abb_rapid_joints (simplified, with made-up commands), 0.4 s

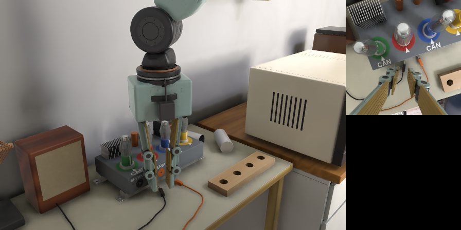R joints -32 57 82 0 40 59, 802 482 50, 0 0 -100, -45 -89 0, 26. Torso joints 145. Base. Camera 319 905 469, 67 -64 -38, -69 -72 -1
MoveAbsJ [-32.0,57.4,82.3,0.2,40.3,58.8], v10, fine, tool0;
g_MoveTo 26.3;
Set_torso [145.2];
Set_base [0.0,0.0,0.0];

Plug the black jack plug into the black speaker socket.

MoveAbsJ [-31.9,59.0,82.3,0.2,38.5,58.7], v80, fine, tool0;
Set_base [0.0,0.2,0.0];
